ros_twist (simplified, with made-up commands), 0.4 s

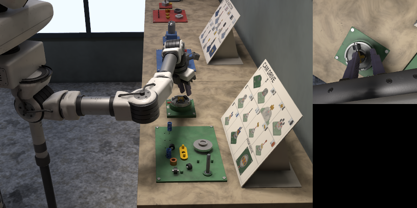R 648 451 974, 16 29 -94, 87 -49 -1, 25. Base. Camera 924 -1001 1734, -23 84 -49, 97 26 -1

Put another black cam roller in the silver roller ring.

twist: {linear: {x: 0.057, y: -0.227, z: -0.017}, angular: {x: 0.00, y: 0.00, z: -0.15}}
gripper: {position: 0.028}
cmd_vel: {linear: {x: 0.000, y: 0.000}, angular: {z: 0.000}}
